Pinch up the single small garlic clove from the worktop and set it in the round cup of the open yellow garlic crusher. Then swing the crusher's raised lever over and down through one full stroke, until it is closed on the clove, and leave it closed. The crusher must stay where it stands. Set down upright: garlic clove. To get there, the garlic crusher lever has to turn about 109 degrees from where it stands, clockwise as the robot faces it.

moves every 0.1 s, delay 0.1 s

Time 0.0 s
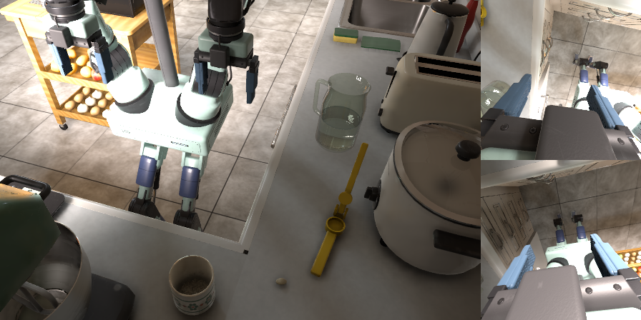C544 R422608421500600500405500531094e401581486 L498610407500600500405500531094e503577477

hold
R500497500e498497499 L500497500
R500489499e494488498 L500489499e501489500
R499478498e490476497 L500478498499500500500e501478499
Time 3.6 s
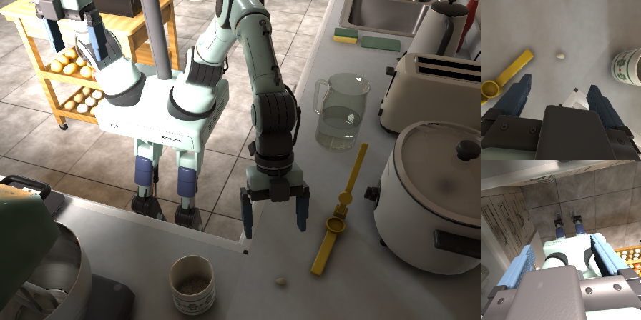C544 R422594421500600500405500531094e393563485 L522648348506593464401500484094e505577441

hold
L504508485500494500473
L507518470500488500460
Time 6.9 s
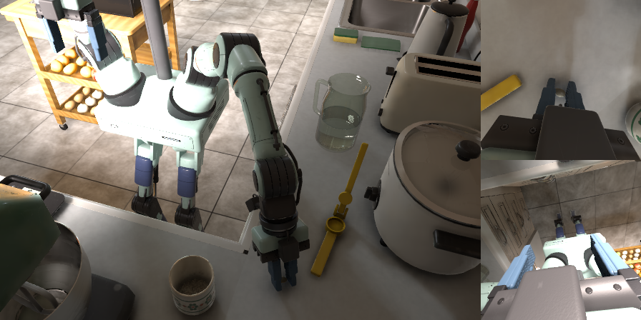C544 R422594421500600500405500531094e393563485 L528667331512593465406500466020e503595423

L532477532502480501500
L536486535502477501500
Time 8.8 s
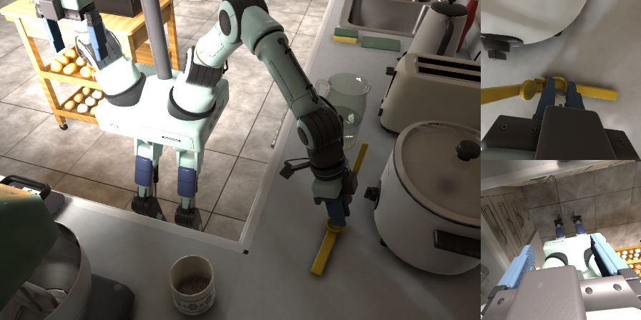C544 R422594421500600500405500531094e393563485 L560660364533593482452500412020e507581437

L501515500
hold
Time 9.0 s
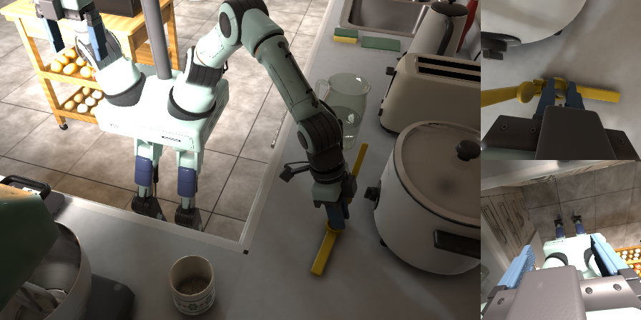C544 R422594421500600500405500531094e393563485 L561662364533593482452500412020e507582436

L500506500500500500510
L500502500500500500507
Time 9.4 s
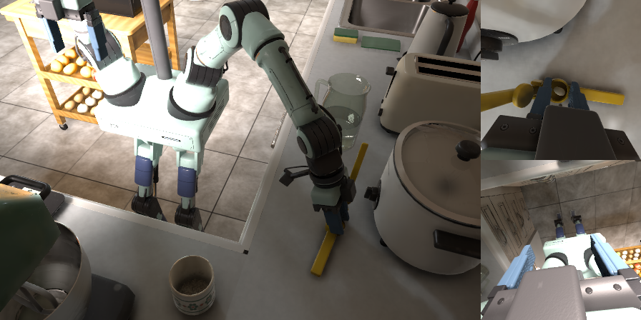C544 R422594421500600500405500531094e393563485 L561665364533593482452500412027e507583435

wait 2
L500484500
L501467502500500500494
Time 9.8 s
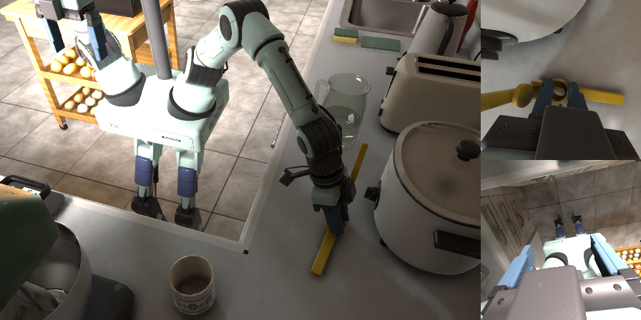C544 R422594421500600500405500531094e393563485 L561665364533593482452500412027e507583435

L502449506499500501500
L504440512499501503492
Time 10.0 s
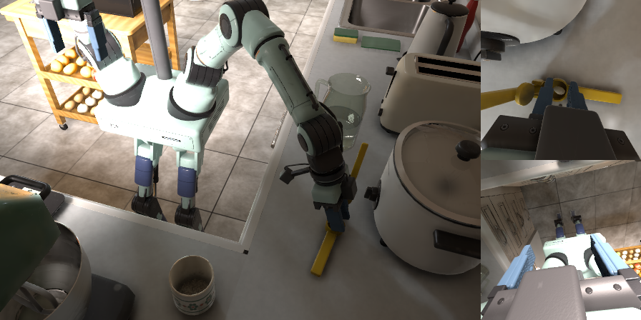C544 R422594421500600500405500531094e393563485 L561661364533593482452500412021e507582436

L506436519499501504500
L508436523499501505494
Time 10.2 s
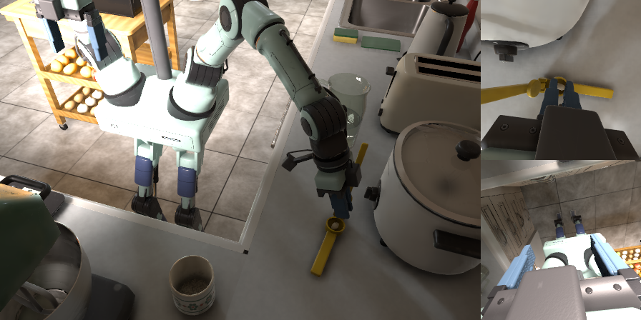C544 R422594421500600500405500531094e393563485 L561652365532593482452499412013e507579439

L509436525499501506500
L509438527499501506495
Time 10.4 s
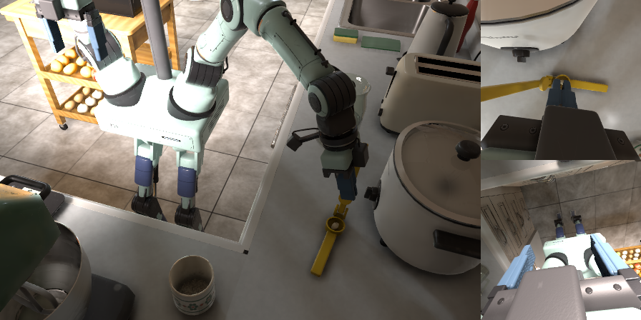C544 R422594421500600500405500531094e393563485 L563642369529594481452497412004e508576444

L513444533499501506500
L517453540498501507500
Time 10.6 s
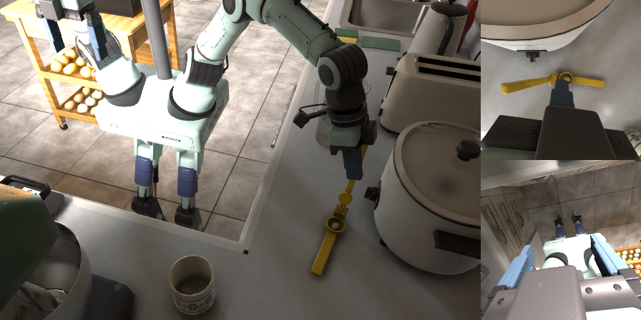C544 R422594421500600500405500531094e393563485 L564632372526594480451495413000e509574448

L522469547498500507500
L525485550498501507500
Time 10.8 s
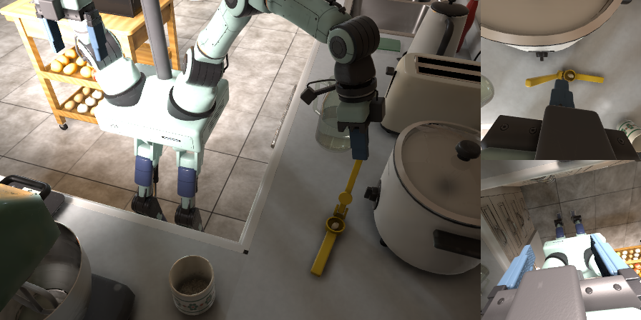C544 R422594421500600500405500531094e393563485 L566624378523595479451493413000e510572451

L523503545499501505500
L519518536499501504500
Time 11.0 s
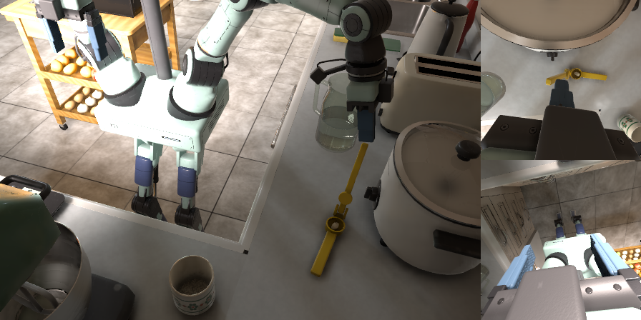C544 R422594421500600500405500531094e393563485 L570620386519596478451490413000e511571456

L511528521
L504534507
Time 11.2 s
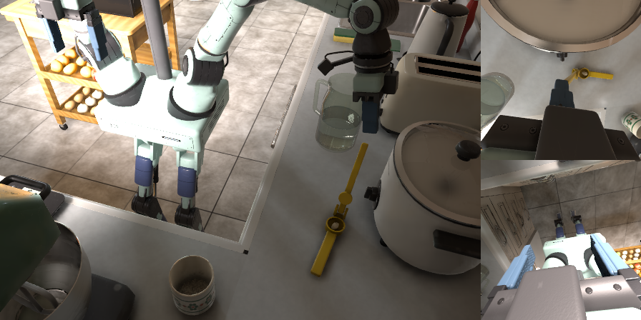C544 R422594421500600500405500531094e393563485 L574622393516596477451488414000e511570459

L499533498500500501500
L497529495
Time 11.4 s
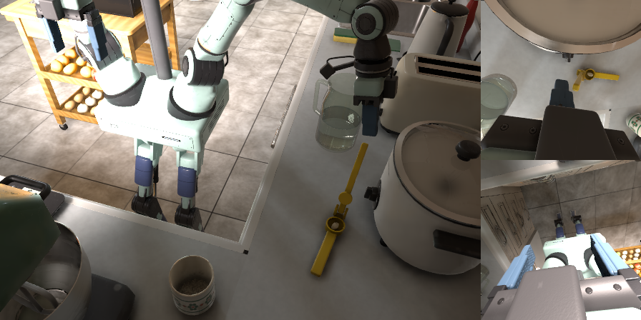C544 R422594421500600500405500531094e393563485 L575627395515596477451487414000e511570460

L498520496
hold
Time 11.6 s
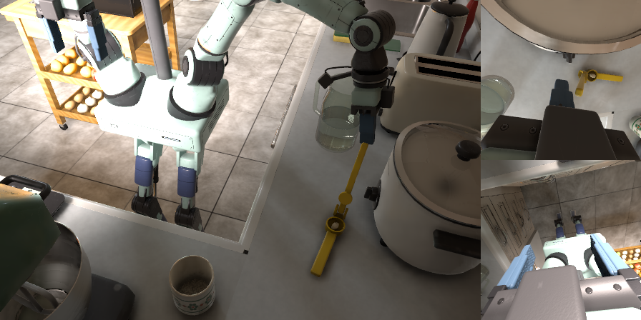C544 R422594421500600500405500531094e393563485 L575632394515596477451487414000e512570459

L499504499
hold
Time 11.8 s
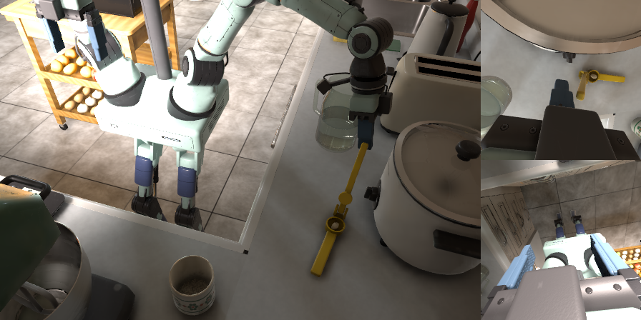C544 R422594421500600500405500531094e393563485 L574634394515596477451487414000e512570459

hold
L496496493
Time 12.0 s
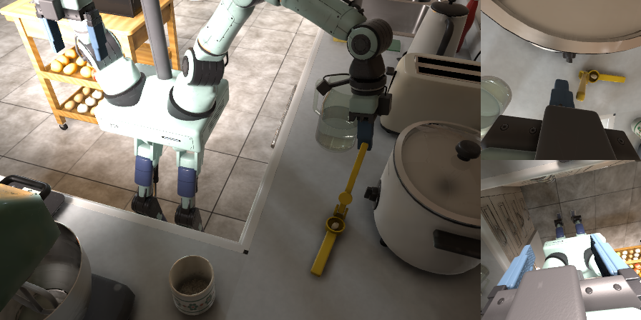C544 R422594421500600500405500531094e393563485 L574635393515596477451487414000e512570459

L493492486
L488487476
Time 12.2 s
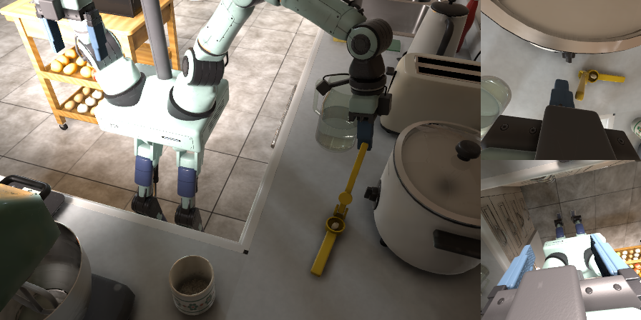C544 R422594421500600500405500531094e393563485 L574634393515596477451487414000e512570459

L484484469
L479484460
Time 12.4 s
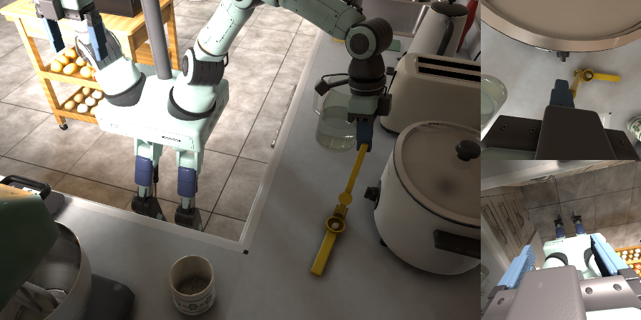C544 R422594421500600500405500531094e393563485 L572632389515596477451487414000e512571457

L475486453
L472491447
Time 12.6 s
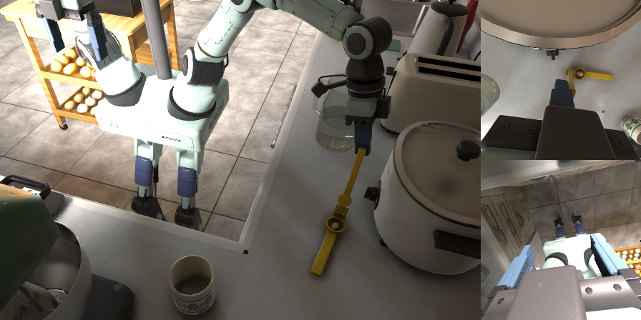C544 R422594421500600500405500531094e393563485 L569629383515596477451487414000e511572454

L470498444
L470507444
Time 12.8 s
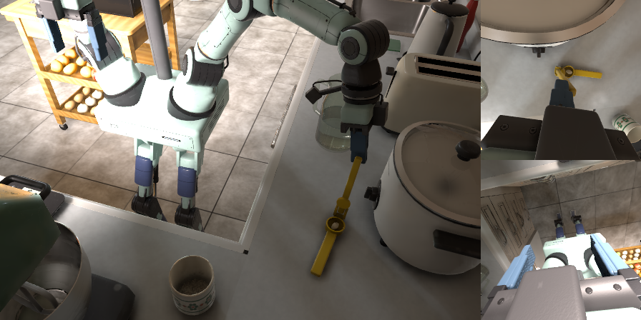C544 R422594421500600500405500531094e393563485 L564628374515596477451487414000e511574449

L471515446
L473522450
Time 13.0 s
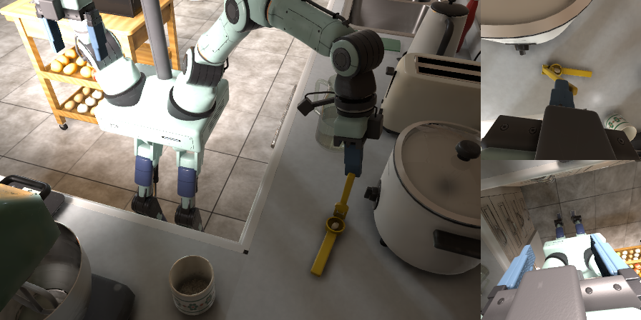C544 R422594421500600500405500531094e393563485 L559629366515596477451487414000e510578443

L476527454
L479532460
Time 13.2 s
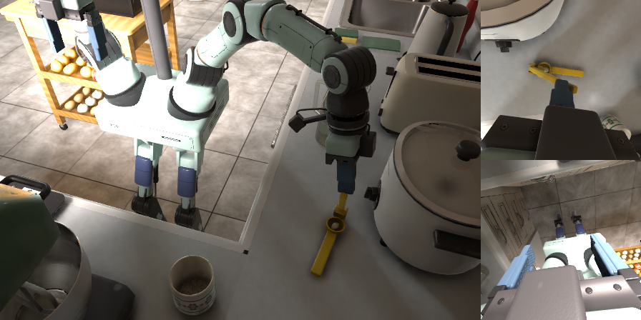C544 R422594421500600500405500531094e393563485 L555632358515596477451487414000e509582437

L482535466
L485536472
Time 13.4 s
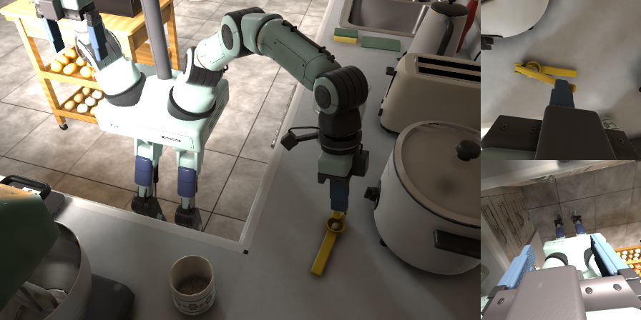C544 R422594421500600500405500531094e393563485 L552637351515596477451487414000e508587432

L488536477
L491534481
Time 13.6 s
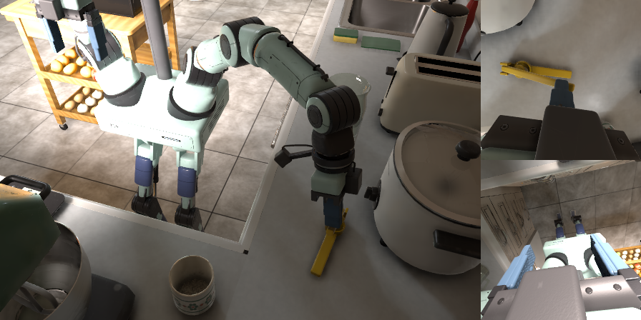C544 R422594421500600500405500531094e393563485 L549643347515596477451487414000e508590428

L493533485
L494531489
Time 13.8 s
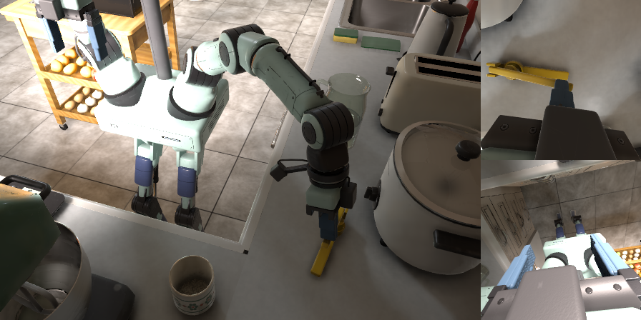C544 R422594421500600500405500531094e393563485 L548649344515596477451487414000e507593426

L496529493
L497525495
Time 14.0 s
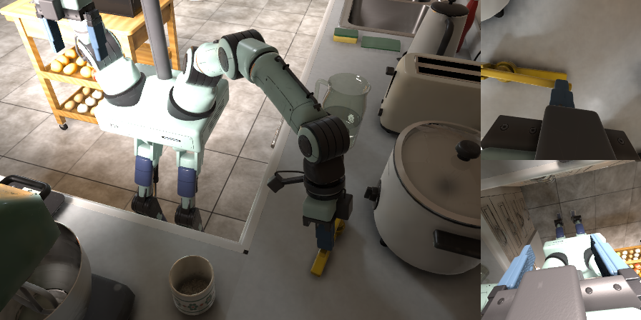C544 R422594421500600500405500531094e393563485 L547654342515596477451487414000e507595424

L497524496
L498525496
